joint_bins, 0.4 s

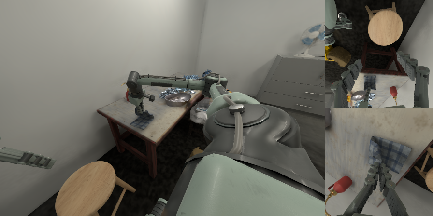R joints 61 74 -61 109 59 -91 23, 539 -459 650, 26 -32 -91, -10 93 -36, 3. L joints 108 32 -97 111 100 -68 15, 501 -17 745, 15 -31 -94, 90 44 0, 90. Torso joints 140. Camera 118 -74 1021, 47 -70 -54, -83 -56 0

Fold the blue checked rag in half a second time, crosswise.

119 106 107 146 70 107 151 0 128 128 128 128 128 128 128 199 128
